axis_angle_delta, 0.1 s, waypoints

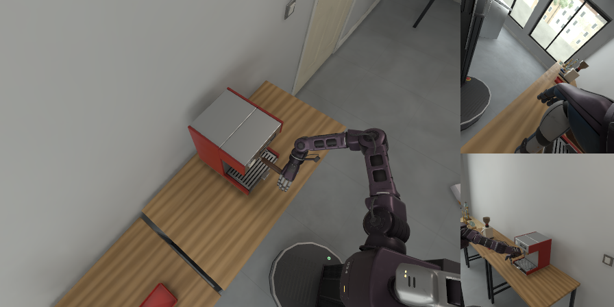R 348 -349 990, -1 11 -99, 21 97 11, 81, tips 12 -11 103, 17 88 105, 4 89 105, -11 90 102, -23 88 86. Base. Camera 418 90 2134, 19 -39 -90, -94 -33 -6

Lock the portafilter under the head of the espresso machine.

position: -4.3 1.4 0.7; rotation: 0.80 0.36 0.47 0.7; thumb: 0.0 0.0 0.0; index: 0.0 0.1 0.0; middle: 0.0 -0.1 0.0; ring: 0.0 0.0 0.0; little: 0.0 0.0 0.0
base: 0.0 0.0 0.0
